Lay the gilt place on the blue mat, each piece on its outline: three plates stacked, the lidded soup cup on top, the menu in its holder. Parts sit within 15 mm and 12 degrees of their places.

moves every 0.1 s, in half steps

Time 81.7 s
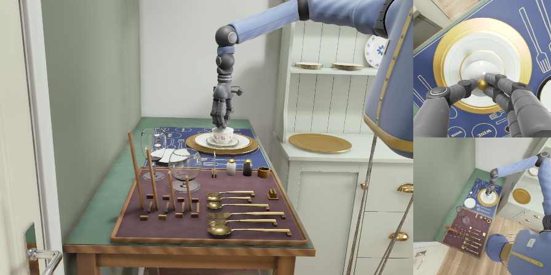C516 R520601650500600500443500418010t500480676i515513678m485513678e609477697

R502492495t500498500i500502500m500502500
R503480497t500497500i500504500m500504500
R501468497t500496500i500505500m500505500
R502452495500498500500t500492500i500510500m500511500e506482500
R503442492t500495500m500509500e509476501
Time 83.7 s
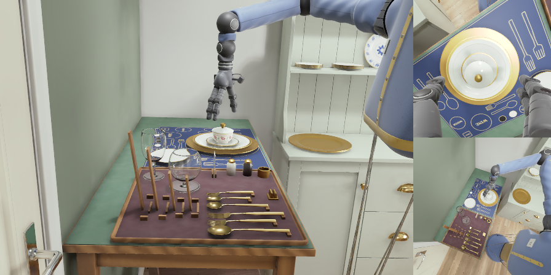C516 R520588647500600500444500417152t500409677i515590678m485589678e610471697

R502476495t500512500i500488500m500488500
R502456490t500512500i500488500
R503432475t500511499i500489499m500490499
R502422454t500507499i500489499m500490499e489464489
R504436427t500506500i500489500m500489500e471442477
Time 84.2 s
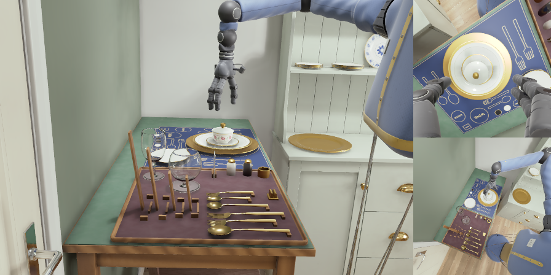C516 R520575642500600500444500417127t500424677i515573678m485574678e610466696

R506460404t500506500i500488500m500488500e455448471
R507488396t500507500i500487500m500487500e444468469
R506508394t500507500i500488500m500488500
R507522396t500508500i500488500m500488500
R506528400t500508500i500487499m500488500
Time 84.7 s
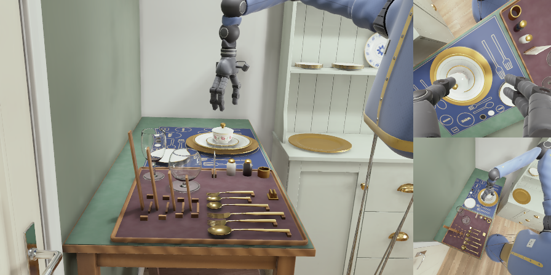C516 R521573615500600501444501417100t500433677i515555678m485556678e594457687

R508534399t500509500i500488495m500488497e430506462
R507536397t500509500i500488489m500488491e426508457
R507536397498492501500t500510500i500486484m500487485e429512458
R506536400496484502500t500510500i500488487m500488485e432518457
R507536402496480502500t500511495i500489492m500489490e435520458
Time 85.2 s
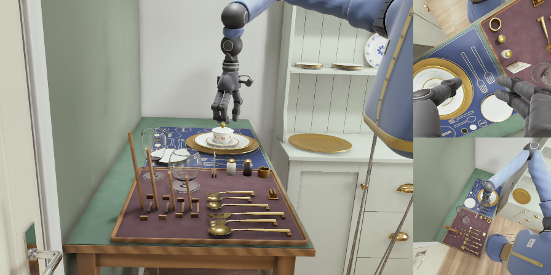C516 R521583589500600500449500414065t500447677i515534663m485536664e572459674

R509536401496478502500t500512490i500490498m500490496e433526452
R507536402494478502500t500512485i500489499m500490499e436526449
R507536402494478502500t500512486i500495500m500495500e437528446
R505534403494478502500t500510491i500495500m500495500e440530445
R506534404496476502500t500508496m500496500e442548448
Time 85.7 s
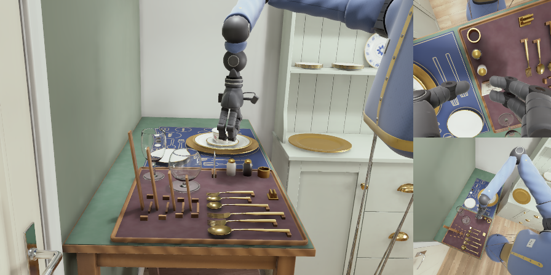C516 R522594562499600497468497405035t500466660i515523660m485525660e552464658

R506536404496476502500t500506499m500496500e443552446
R508536404496478502500t500505500e444540437
R508540404496478502500t500508500e445538436
R507540402494478502500t500503499i500499499m500499499e449542430
R507542406496480502500t500502500i500500499m500499500e454542435
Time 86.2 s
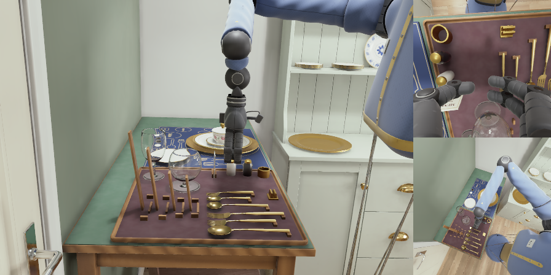C516 R523605536499600494489494401022t500476658i515520660m485521660e535475638

R508548410496480500500i500499500e458544435
R504540431496484500500t500502499i500498499m500498499
R504534457498490501500t500501500i500500501m500499500
R503518481498494501500t500502500m500501500
R504504494498498501500
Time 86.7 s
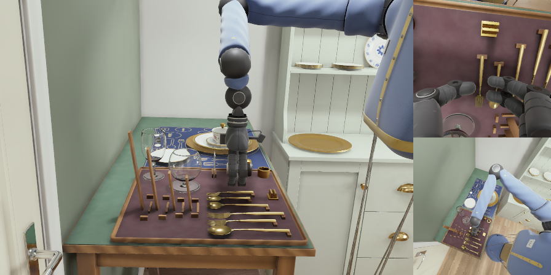C516 R524615521501600492501492400020t500477658i515520660m485519660e527484624

R502498499i500501500
hold
hold
R503514497t500503500i500496500m500497500
R506530498t500505500i500495500m500495500
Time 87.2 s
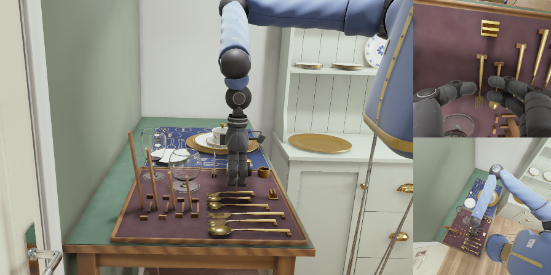C516 R524617521500600492501492400020t500478658i515520660m485520660e527485625

R504532498i500495500
R502526499t500504500i500495500m500495500
R502516499t500503500i500495500m500495500
R503508497t500503500i500495500m500495500
Rt500503500i500495500m500495500
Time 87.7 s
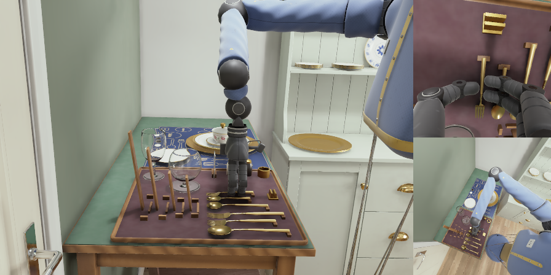C516 R524623521500600492501492400006t500484658i515512660m485513660e526490624

Rt500504500i500495500m500495500
Rt500504500i500496500m500495500
Rt500499500i500499500m500499500
Rt500502498i500497498m500499499
hold
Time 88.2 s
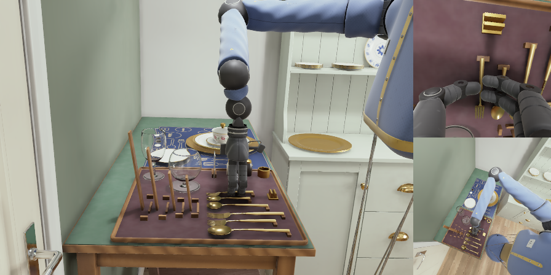C516 R524623521500600492501492400000t500486659i515509661m485508660e526490624

Rt500504498i500496498m500498499
hold
Rm500498499
Rt500504498m500497498
Rt500505497i500496498
Ri500495498m500496498
hold
R501488497t500506497
R502476499
R502462499t500507496i500494497m500495497e506470508
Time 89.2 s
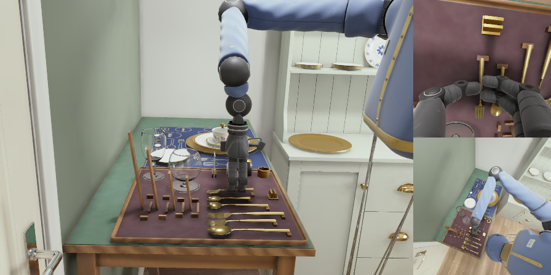C516 R524620521500600491501491400000t500487659i515508660m485508660e527489625

R501454497e504464509
R501456497t500508495i500493496m500494496e505472507
R501464497e504478505
R503486497500502500500t500509495i500492496m500493496e503492507
Re502496506
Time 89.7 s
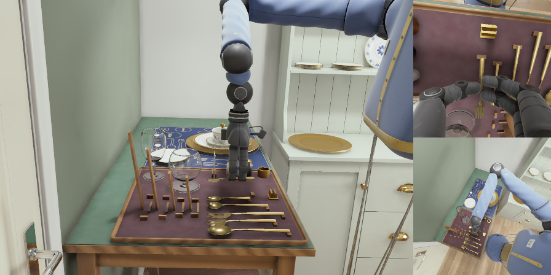C516 R524612521500600491500491400000t500487659i515508660m485508660e527482626

R501500497500500500500t500510494m500492495
hold
Rt500511493i500491495m500491495
hold
R503494497
R502476499t500512492i500490494m500491494
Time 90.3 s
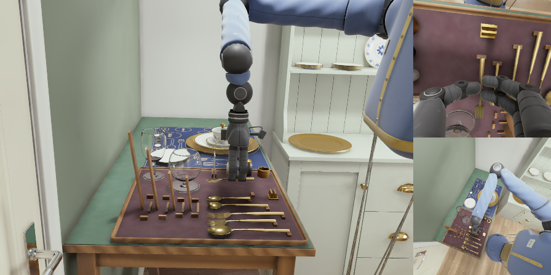C516 R524612521500600491501491400000t500487659i515508660m485508660e527482626

R501452502
R496422510500502500500
R492404523502506499500e526430531
R483404542504516500500e534426540
R475418560506526500500e540440550
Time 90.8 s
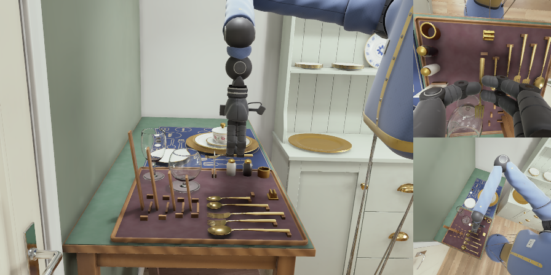C516 R522592526499600492495492400000t500487659i515508660m485508660e533467632

R466442579506532498500e546464565
R459466590506534498500e547480567
R460492597506534498500e545500568
R460508597506536498500e541508559
R459520595508536499500
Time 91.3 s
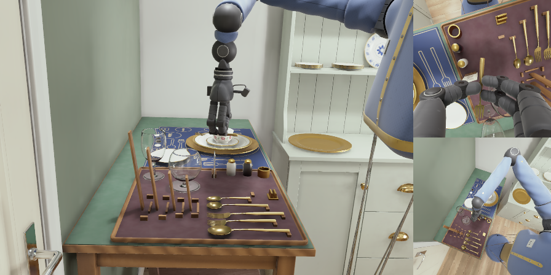C516 R511585552499600496464496407000t500487659i515508660m485508660e546462649

R461526594508536499500
R460528592506536498500
R459530595506538498500e530522542
R461530594507538497500
R459528595507538497500
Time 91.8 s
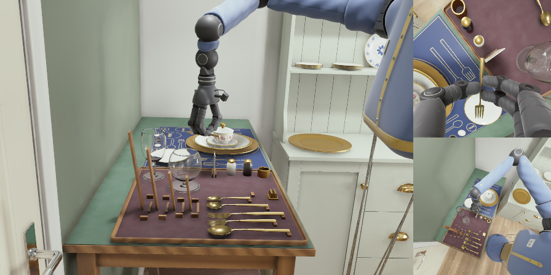C516 R500594579503600501434503425000t500487659i515508660m485508660e554467660

R459530595506538498500
R459528595506538498500e518522523
R459530595506538498500e513518516
R460528592505536496500
R461530594505536496500
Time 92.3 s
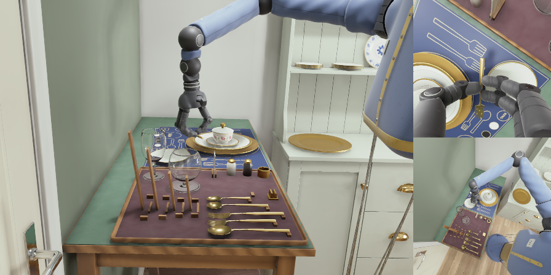C516 R490603606508600503412509453000t500487659i515508660m485508660e559473666

R459528595505536496500
R459532595503536497500e499526503
R460532592503534497500
R462536591503532497500
R462540587503532497500
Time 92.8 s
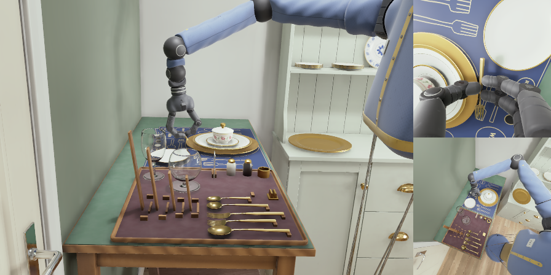C516 R479612632514599501402514484000t500487659i515508660m485508660e559481668

R469542571504528498500
R478544550502520499500
R490536524502510499500
R499522503
R502510495
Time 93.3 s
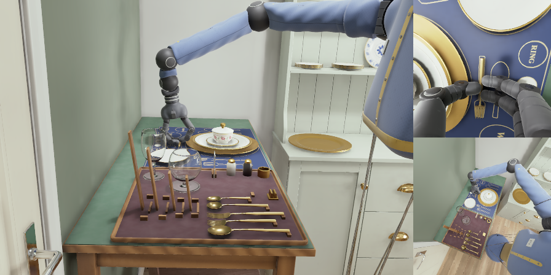C516 R474623645517599499401517500000t500487659i515508660m485508660e556489665

hold
R503498497501500502500
hold
hold
Rt500509495i500493497m500492496
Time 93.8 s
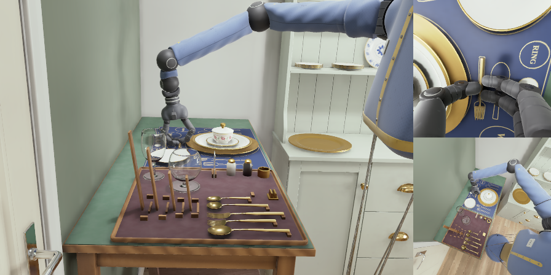C516 R474624645516599500401516500000t500487659i515508660m485508659e556490665

R501496497500498500500t500503499i500497499m500497499
Rt500499500i500501500m500501500e491500493
R503490497t500498500i500502500m500503500
R502474495498498501500t500496500i500504500m500504500
R506456489498494501500t500494500i500508500m500508500
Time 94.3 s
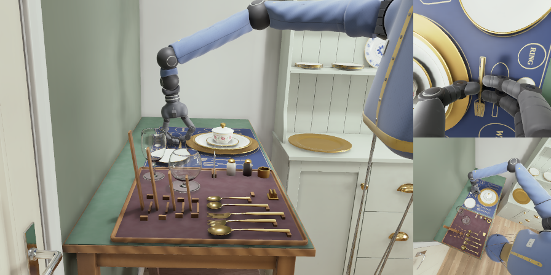C516 R474620644516599500401516498004t500484659i515511661m485510660e556488666

R516438465501484502500t500493499i500511499m500511500
R524430438502474504500e505460502
R532438415500470504500t500497500e504458500
R536452403499468503500i500502500
R537466400499466503500
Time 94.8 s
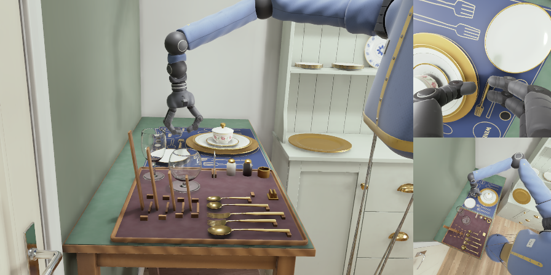C516 R481606625511599504404512473020t500478659i515520660m485520660e559477667

R538472398497466503500
R541476399496466502500e488486486
R540478397496466502500e479482476
R541480394497464503500
R541482394497464503500
